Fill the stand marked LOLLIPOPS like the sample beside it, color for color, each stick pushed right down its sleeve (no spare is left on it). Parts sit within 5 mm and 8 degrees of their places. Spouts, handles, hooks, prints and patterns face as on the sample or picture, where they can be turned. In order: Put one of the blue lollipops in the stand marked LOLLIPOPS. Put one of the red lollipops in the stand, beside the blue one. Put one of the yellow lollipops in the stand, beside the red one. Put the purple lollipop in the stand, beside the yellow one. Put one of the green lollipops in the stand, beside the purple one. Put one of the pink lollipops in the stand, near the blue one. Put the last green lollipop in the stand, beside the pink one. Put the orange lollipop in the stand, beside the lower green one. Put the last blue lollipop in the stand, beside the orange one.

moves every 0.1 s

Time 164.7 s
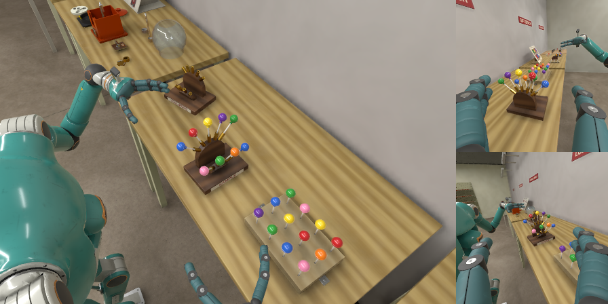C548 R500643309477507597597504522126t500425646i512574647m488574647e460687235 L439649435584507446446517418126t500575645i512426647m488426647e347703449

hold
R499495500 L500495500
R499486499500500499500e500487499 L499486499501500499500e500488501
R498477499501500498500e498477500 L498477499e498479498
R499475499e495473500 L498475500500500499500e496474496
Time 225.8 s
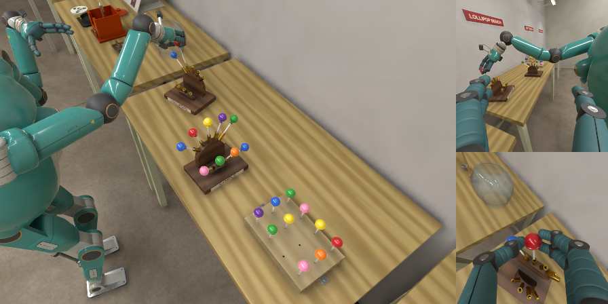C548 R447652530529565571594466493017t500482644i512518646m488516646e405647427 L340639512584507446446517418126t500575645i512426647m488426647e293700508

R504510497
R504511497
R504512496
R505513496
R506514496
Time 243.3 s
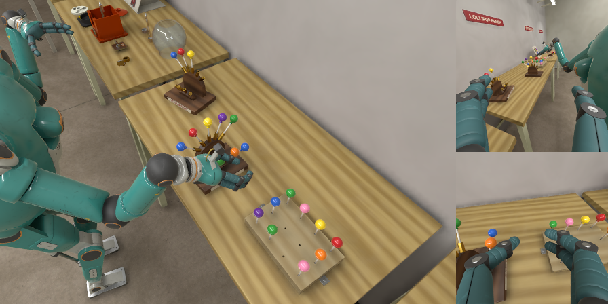C548 R508660377576552540546501411040t500471645i512528647m488528646e420688363 L340639512584507446446517418126t500575645i512426647m488426647e293700507

R511526455500511501500
R513532460499510500500
R515535468499509500500
R516535482
R515532495500503500500
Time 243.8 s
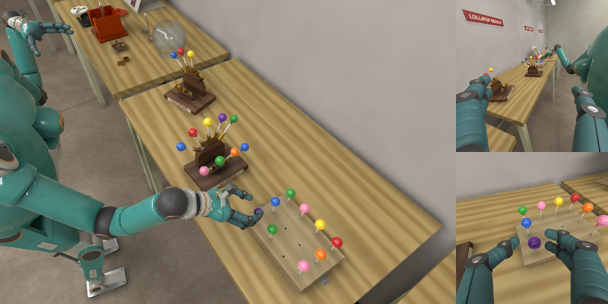C548 R516677361580553528533501406040t500471645i512528647m488528646e414693357 L340639512584507446446517418126t500575645i512426647m488426647e293700507

R512526502
R508519503
R505510501
R503505501
hold
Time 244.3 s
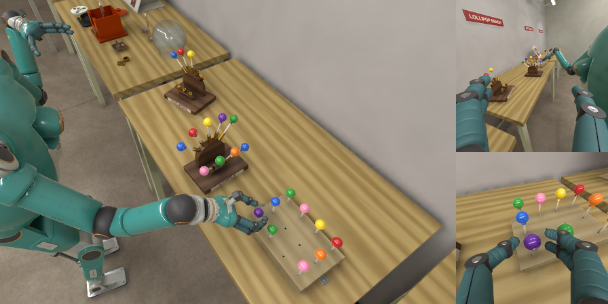C548 R520684362580553527532501405040t500471645i512528647m488528646e412695358 L340639512584507446446517418126t500575645i512426647m488426647e293700507

R500501501
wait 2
R499501501t500503500i500496500m500496500
Rt500504500i500495500
R499501501m500496500
Rt500504500i500495500m500496500
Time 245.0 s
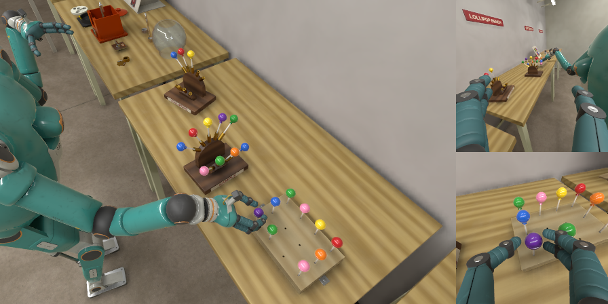C548 R519685362581553527532501405033t500474645i512524646m488525646e412695358 L340639512584507446446517418126t500575645i512426647m488426647e293700507

Rt500504500i500495500m500496500
Ri500495500m500496500
Rt500504500i500495500m500496500
R500499500t500504500i500495500m500496500
R500491500t500501500i500495500m500496500
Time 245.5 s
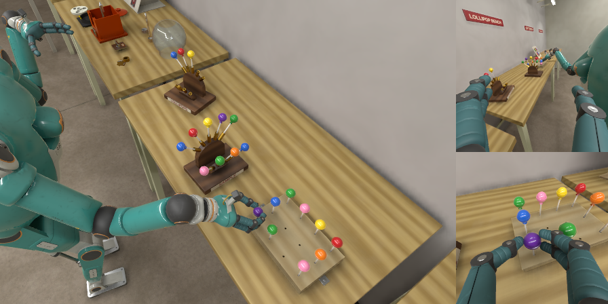C548 R519685362580553527532501405023t500479645i512519647m488520646e412695358 L340639512584507446446517418126t500575645i512426647m488426647e293700507

R500482500t500498500i500500499m500496500
R500472503500499500500i500501499m500496500
R499468508501498501500m500496500
R500465521502496501500i500500501m500501500
R501466534502493501500t500508498i500494499m500496499
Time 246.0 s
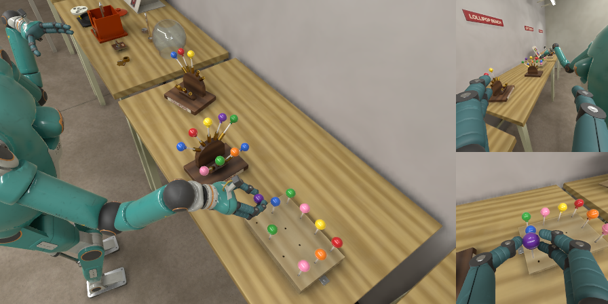C548 R519671367579553530535502406024t500476645i512519646m488516647e419689359 L340639512584507446446517418126t500575645i512426647m488426647e293700507

R501468543503491501500t500513496i500490497m500493497
R501472546503491502500m500491497
R501476548503491502500t500512496i500490497m500489496
R501477549504490501500t500514495i500489496m500488495
R502479550504490501500t500516494i500488496m500487495
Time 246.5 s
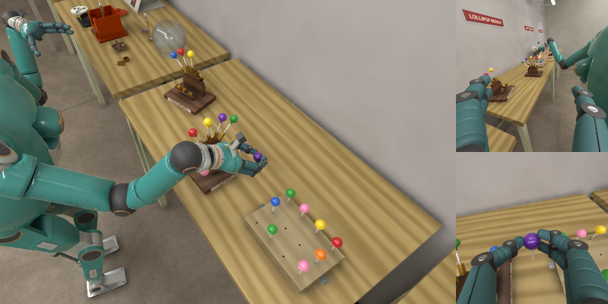C548 R519656392571553546550508414019t500480645i512516646m488515646e427679369 L340639512584507446446517418126t500575645i512426647m488426647e293700507

R502480550504490502500t500518493i500487495m500486495
R500481551504490502500i500486495
R499482551504489501500m500485495
R498483551503490501500t500518493m500485494
R496484551503490502500t500519492i500485494
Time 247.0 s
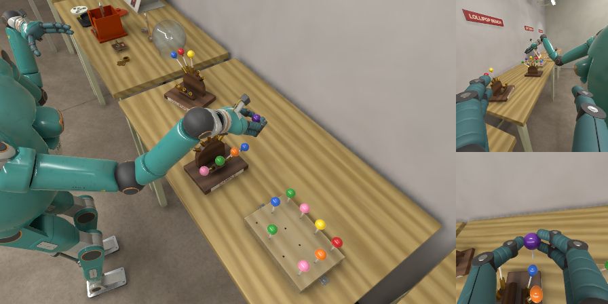C548 R518646419560551562565515425018t500480645i512516646m488515646e431668381 L340639512584507446446517418126t500575645i512426647m488426647e293700507

R493486552504489502500m500484493
R491488551504489501500t500520491
R488489551504489501500i500484494
R486491551504489502500t500521491m500483493
R484493552504489502500
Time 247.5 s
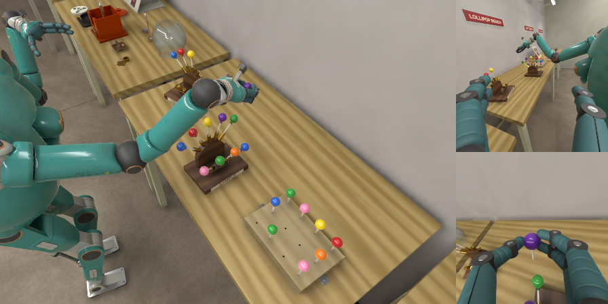C548 R512639447544549576578522441017t500480645i512516646m488514646e431659392 L340639512584507446446517418126t500575645i512426647m488426647e293700507

R482496550504490502500
R478498549504489502500t500522490i500483493m500482492
R476500548504489501500
R475502547504490501500t500523490i500482493m500481492
R473504546504490502500
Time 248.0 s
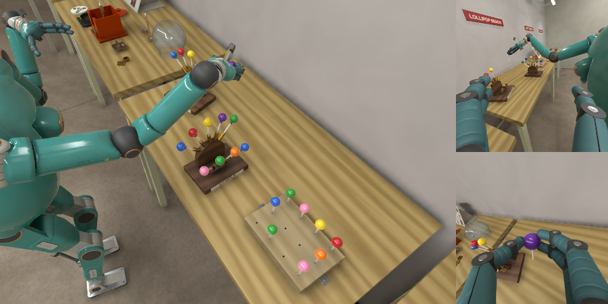C548 R499638474527544586587528459017t500481645i512516646m488514646e427655402 L340639512584507446446517418126t500575645i512426647m488426647e293700507

R471505545504489502500
R471506545504489501500
R472508545504490501500
R472511544503491502500
R473514540503492502500
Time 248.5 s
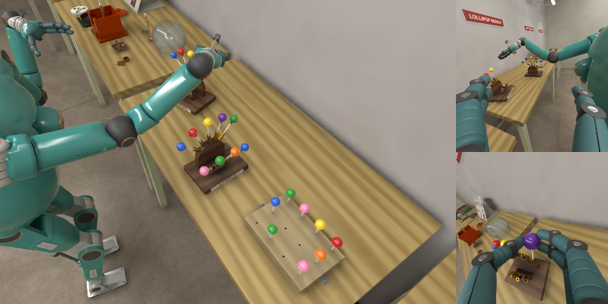C548 R483642498508539592592533478017t500481645i512516646m488514646e421654411 L340639512584507446446517418126t500575645i512426647m488426647e293700507

R476516534503493501500
R484517522
R492514511500498500500
R497510503
R498505501
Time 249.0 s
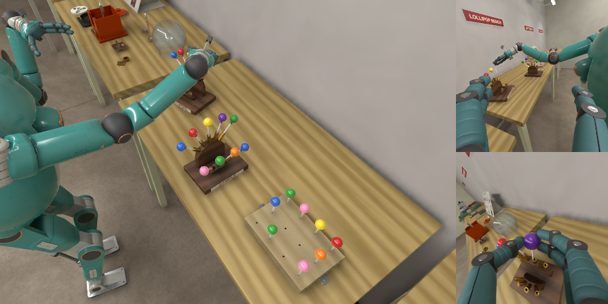C548 R475650508501537593593535485017t500481645i512516646m488514646e417655414 L340639512584507446446517418126t500575645i512426647m488426647e293700507

hold
hold
hold
R500502500501501500500
R500503500502501499500
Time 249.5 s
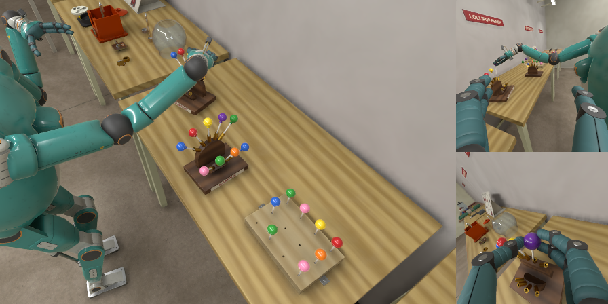C548 R475651508502536593593535485017t500481645i512516646m488514646e417656414 L340639512584507446446517418126t500575645i512426647m488426647e293700507

R499504500502501498500
R500503500502501498500
R499503500502501499500
R499503501502501499500
R498506501502501499500
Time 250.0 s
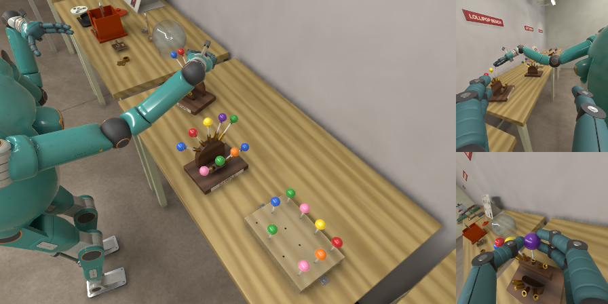C548 R474652508504532595593533484017t500481645i512516646m488514646e414660414 L340639512584507446446517418126t500575645i512426647m488426647e293700507

R498509502
R497511503
R496512503
R496513503
R496513503
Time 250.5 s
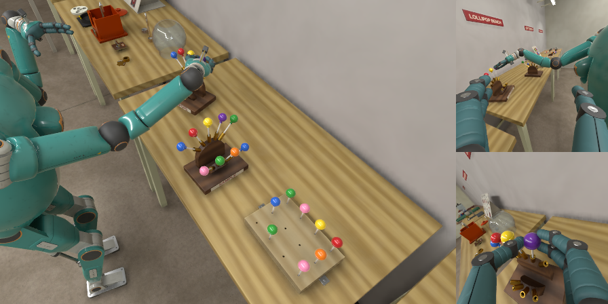C548 R473658510505531595593533484017t500481645i512516646m488514646e412663414 L340639512584507446446517418126t500575645i512426647m488426647e293700507

R496513503
R497511503
R498507502
hold
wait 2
R499505502t500512496i500491497m500490497
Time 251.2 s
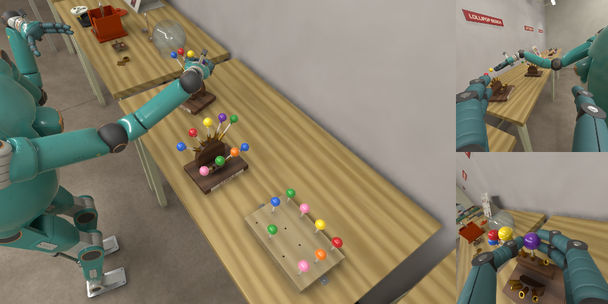C548 R472660510505531595593533484018t500480645i512516646m488514646e411665414 L340639511584507446446517418126t500575645i512426647m488426647e293700507

R499504502t500499500i500499500m500499500
R499503502t500498500i500501500m500501500
Rt500498500i500503500m500503500
R500501501t500497500i500504500m500504500
R500498499t500493500i500509500m500511500
R501491492t500491500i500510500m500511500
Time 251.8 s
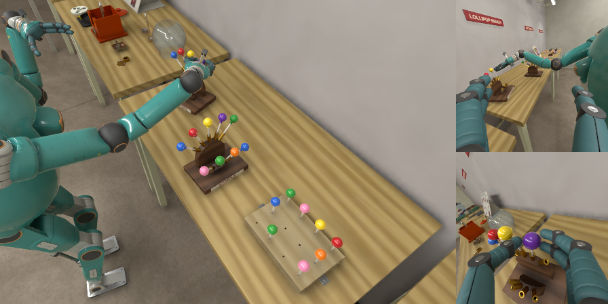C548 R472660510505532595593533484031t500474645i512523647m488521646e411665414 L340639512584507446446517418126t500575645i512426647m488426647e293700507

R502488483t500495500i500508500m500509500
R507483471499502499500i500504500m500505500e501506495
R513479462498504499500
R517476457497506499500
R520476455496507499500m500501500
